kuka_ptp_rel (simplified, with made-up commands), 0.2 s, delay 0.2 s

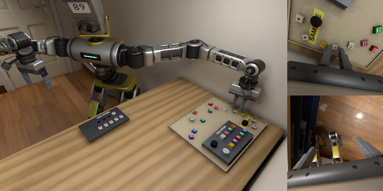R joints 102 52 -75 129 -68 104 -99, 306 -175 138, 0 0 -100, 0 -100 0, 110. L joints 81 121 -84 64 -85 91 -78, 55 739 43, 0 0 -100, -36 -93 0, 21. Torso joints 271. Base. Camera 775 509 563, -76 -26 -59, -32 95 0

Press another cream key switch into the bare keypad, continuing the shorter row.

L: PTP_REL {A1 0.46, A2 -0.21, A3 -1.26, A4 -0.28, A5 0.17, A6 -0.88, A7 1.33}
